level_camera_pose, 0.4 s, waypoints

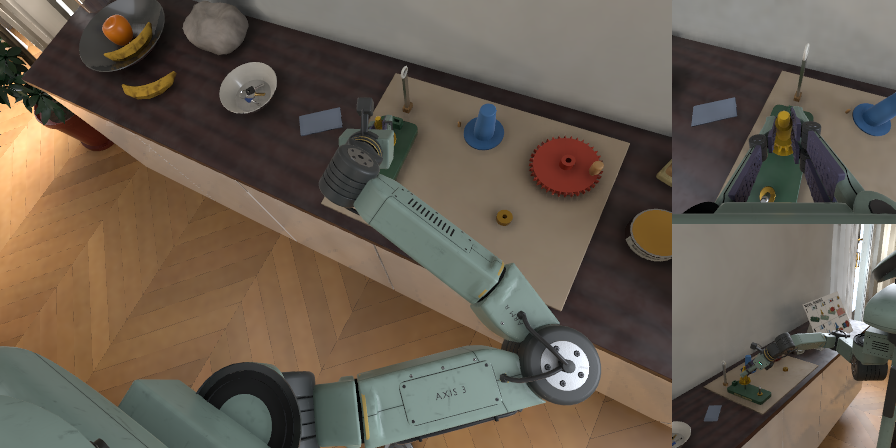R -67 699 455, 13 67 73, 99 0 -17, 18. Base. Camera 816, -20 92 35, 98 21 0
R483675364513567573599500483018 B500500500

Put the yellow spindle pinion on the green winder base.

R483678364513567573599500483000
